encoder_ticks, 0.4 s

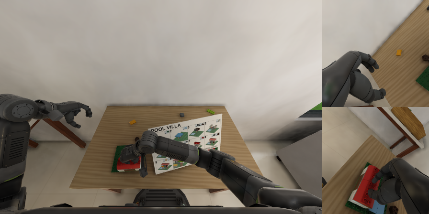R joints 34 6 -73 103 44 -69 -13, 241 155 120, 0 0 -100, -5 100 0, 7, tips 15 31 125, 16 62 126, 6 44 72, -10 40 64, -22 39 58. L joints 8 46 21 126 59 -98 2, 372 371 312, 1 -1 -100, -97 26 -1, 50, tips 15 -14 125, 24 -79 125, 6 -79 125, -10 -40 66, -22 -39 59. Torso joints 377. Base. Head 0 47. Camera 71 3 729, 68 0 -73, 0 -100 0
2438,2120,1219,3225,2548,1258,1898,7,15,31,125,16,62,126,6,44,72,-10,40,64,-22,39,58,2139,2570,2282,3478,2722,935,2075,50,15,-14,125,24,-79,125,6,-79,125,-10,-40,66,-22,-39,59,377,0,0,2048,2048,2582

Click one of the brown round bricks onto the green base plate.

2457,2115,1232,3256,2560,1221,1921,22,15,18,125,15,75,126,6,44,74,-10,41,66,-21,39,58,2132,2560,2261,3467,2735,959,2027,48,15,-15,125,24,-78,125,6,-78,125,-10,-41,66,-21,-40,59,377,0,0,2048,2048,2582
